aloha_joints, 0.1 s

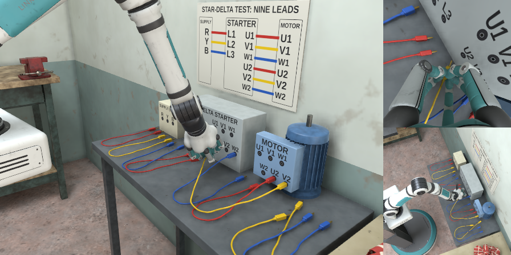R joints 16 45 111 -63 -22 142, 670 -83 57, 60 18 -78, 5 -98 -19, 7, tips 0 -12 140, 6 -3 137, 6 8 139, -3 13 141, -11 -9 141. Torso joints 718. Base. Camera -56 -674 493, 69 63 -35, 68 -74 0
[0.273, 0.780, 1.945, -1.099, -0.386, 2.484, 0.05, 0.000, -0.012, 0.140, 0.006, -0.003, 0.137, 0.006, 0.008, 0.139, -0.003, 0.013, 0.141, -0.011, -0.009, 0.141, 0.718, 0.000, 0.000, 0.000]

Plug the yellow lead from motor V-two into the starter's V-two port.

[0.243, 0.747, 2.006, -0.745, -0.368, 2.274, 0.00, 0.000, 0.000, 0.132, -0.009, 0.003, 0.126, -0.005, -0.007, 0.124, 0.006, -0.009, 0.124, 0.011, 0.005, 0.122, 0.718, 0.000, 0.000, 0.000]
